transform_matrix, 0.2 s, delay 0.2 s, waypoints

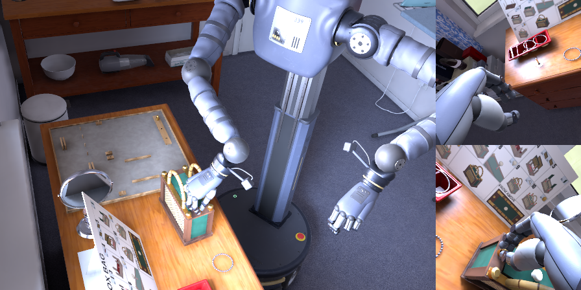R 582 48 152, -2 -6 -100, 92 -39 0, 0, tips 14 39 125, 23 54 125, 6 54 126, -10 41 61, -21 40 55. L 461 420 272, 0 0 -100, -98 17 0, 21, tips 15 -29 125, 24 -65 125, 6 -65 125, -10 -40 66, -21 -39 59. Base. Camera 1312 550 1202, -63 -40 -67, -60 79 9
right matrix: 0.388 0.921 -0.024 0.582 0.919 -0.389 -0.061 0.048 -0.066 0.002 -0.998 0.152; gripper: 0.000; thumb: 0.014 0.039 0.125; index: 0.023 0.054 0.125; middle: 0.006 0.054 0.126; ring: -0.010 0.041 0.061; little: -0.021 0.040 0.055
left matrix: -0.175 -0.985 0.004 0.461 -0.985 0.175 -0.002 0.420 0.001 -0.005 -1.000 0.272; gripper: 0.021; thumb: 0.015 -0.029 0.125; index: 0.024 -0.065 0.125; middle: 0.006 -0.065 0.125; ring: -0.010 -0.040 0.066; little: -0.021 -0.039 0.059
base: 0.000 0.000 0.000

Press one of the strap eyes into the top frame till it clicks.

right matrix: 0.388 0.921 -0.024 0.582 0.919 -0.389 -0.062 0.048 -0.066 0.002 -0.998 0.152; gripper: 0.014; thumb: 0.014 0.030 0.125; index: 0.023 0.061 0.125; middle: 0.006 0.062 0.126; ring: -0.011 0.041 0.061; little: -0.020 0.040 0.056
left matrix: -0.175 -0.985 0.004 0.461 -0.985 0.175 -0.002 0.419 0.001 -0.005 -1.000 0.272; middle: 0.006 -0.065 0.124; ring: -0.010 -0.040 0.065
